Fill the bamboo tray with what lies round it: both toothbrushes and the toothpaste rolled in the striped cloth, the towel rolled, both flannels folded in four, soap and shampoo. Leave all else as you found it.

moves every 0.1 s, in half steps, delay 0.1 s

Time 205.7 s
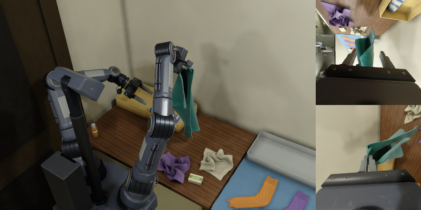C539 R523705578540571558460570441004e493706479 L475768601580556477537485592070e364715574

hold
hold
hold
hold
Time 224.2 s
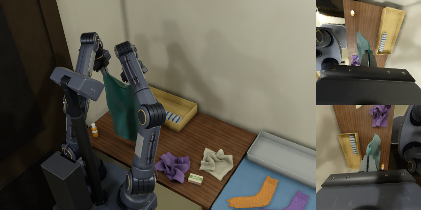C539 R465724569515596522445527421004e484705493 L424725596515596522554473580003e406707517

hold
hold
hold
hold
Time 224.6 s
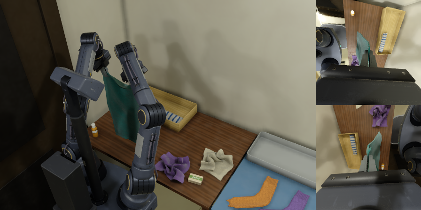C539 R465724569515596522445527421004e484705493 L424725596515596522554473580003e406707517

hold
hold
hold
hold
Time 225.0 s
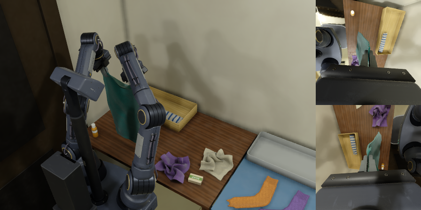C539 R465724569515596522445527421004e484705493 L424725596515596522554473580003e406707517

hold
hold
hold
hold
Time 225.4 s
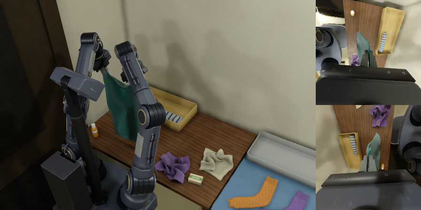C539 R465724569515596522445527421004e484705493 L424725596515596522554473580003e406707517

hold
hold
hold
hold
